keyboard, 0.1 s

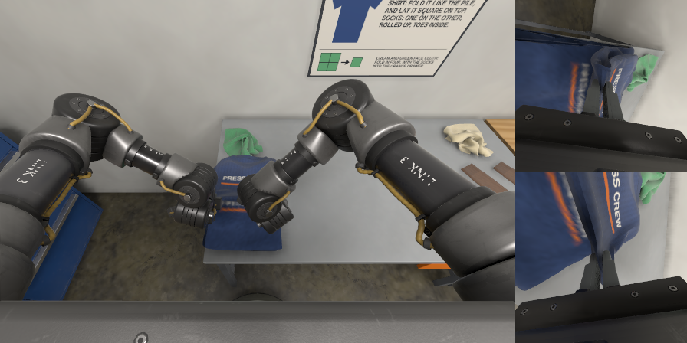R 42 645 346, 2 79 61, 2 -61 79, 7. L -149 644 351, 2 80 60, 2 -60 80, 7. Base. Head 0 54. Camera 1619, 0 81 58, 100 0 0

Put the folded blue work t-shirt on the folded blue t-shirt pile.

R> a1 f8 s9 k1 x3 L> f8 s9 k1 x1
